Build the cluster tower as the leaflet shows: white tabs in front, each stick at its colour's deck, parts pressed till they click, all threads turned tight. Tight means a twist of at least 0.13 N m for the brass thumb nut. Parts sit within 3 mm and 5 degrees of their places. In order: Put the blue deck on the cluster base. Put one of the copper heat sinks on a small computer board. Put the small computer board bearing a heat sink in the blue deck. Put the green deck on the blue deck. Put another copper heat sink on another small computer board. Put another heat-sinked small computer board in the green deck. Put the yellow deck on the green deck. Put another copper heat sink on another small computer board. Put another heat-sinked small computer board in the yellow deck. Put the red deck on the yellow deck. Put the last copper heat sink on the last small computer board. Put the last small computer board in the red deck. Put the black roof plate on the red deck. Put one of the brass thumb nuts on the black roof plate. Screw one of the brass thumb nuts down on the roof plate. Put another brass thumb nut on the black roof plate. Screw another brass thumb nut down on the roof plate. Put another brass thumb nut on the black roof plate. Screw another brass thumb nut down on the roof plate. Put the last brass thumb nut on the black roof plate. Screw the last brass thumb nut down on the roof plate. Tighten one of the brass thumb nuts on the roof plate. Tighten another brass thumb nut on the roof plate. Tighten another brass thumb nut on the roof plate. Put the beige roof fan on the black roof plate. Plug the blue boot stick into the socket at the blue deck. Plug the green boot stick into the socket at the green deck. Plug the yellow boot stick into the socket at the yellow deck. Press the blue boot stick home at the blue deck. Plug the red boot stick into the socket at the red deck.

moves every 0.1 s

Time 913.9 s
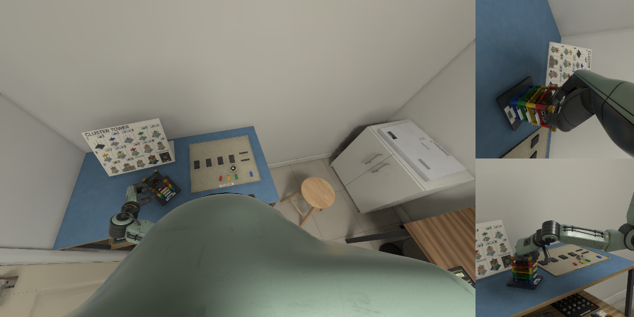C558 R389700322536570562413501549012t520534648i521578650m508552590r487549579e477666251

R502501499500485501500i500499500
R502500499500486501500
R502500499500486500500
R502500500500489500500
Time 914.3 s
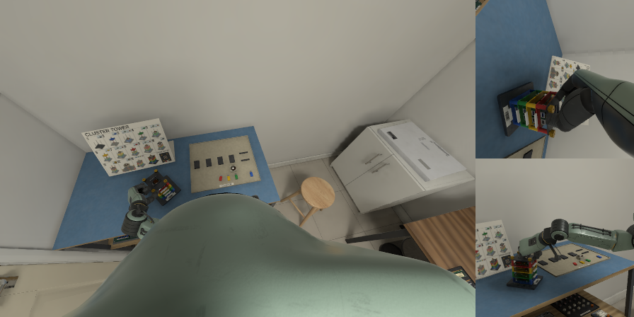C558 R389700322522570568404501529012t520534648i521578650m508552590r487549579e486667249

hold
hold
R499501500500500500500
Rt500502500i500497500
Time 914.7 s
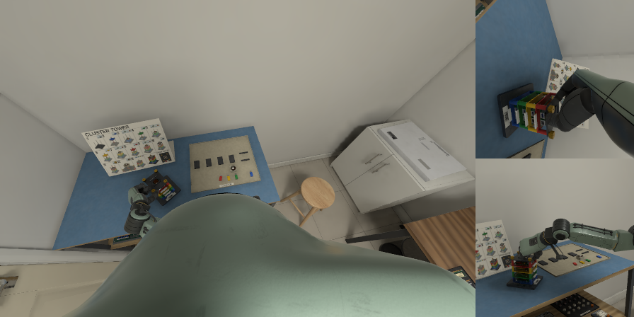C558 R389700322520570569404500527011t520534648i521577650m508552590r487549579e488667248

Rt500504500i500496500
hold
Rt500503500i501495500
Rt500503500i501495500
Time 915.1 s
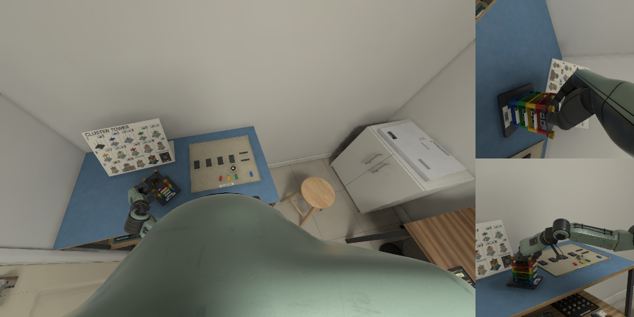C558 R389700322520570569404500527006t520538649i521574650m508552590r487549579e488667248

Rt500499500i501495500
Ri501494500
Rt500506499i501494498
R501501501t501518495i503483493m500500497r500500497
Rt503528490i505474488m501500496
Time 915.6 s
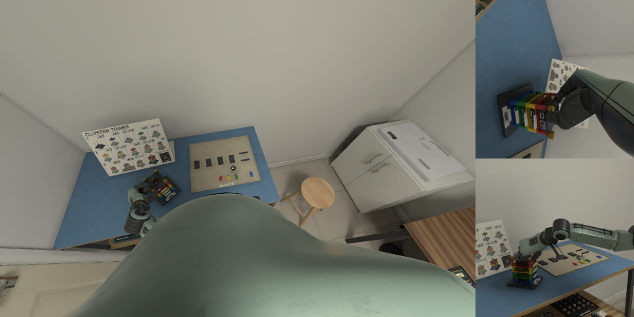C558 R389700322520570569404500527003t520539648i522570650m508552588r487549578e488667248

R500501500500503500500t503530489i505471487r500500496
R499501500500509500500t503529489m500500496r500500497
R498501501500513499500m500500496r500500497
R498502501499515499500m500500496r500500497
